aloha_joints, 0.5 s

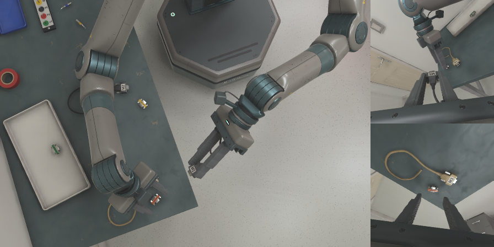R joints 37 43 -5 83 56 -97 -29, 690 -510 52, 36 22 -91, -51 86 0, 60. L joints 59 -11 -62 82 36 -54 151, 644 -372 169, 41 -78 -48, -78 -4 -62, 33. Torso joints 664. Camera 667 -414 1161, -14 5 -99, 34 94 0
[1.025, -0.186, -1.085, 1.430, 0.625, -0.941, 2.635, 0.26, 0.651, 0.757, -0.083, 1.444, 0.975, -1.690, -0.499, 0.47, 0.664]

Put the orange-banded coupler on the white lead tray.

[1.025, -0.186, -1.085, 1.430, 0.625, -0.941, 2.635, 0.00, 0.617, 0.744, -0.086, 1.413, 0.962, -1.637, -0.526, 0.36, 0.664]
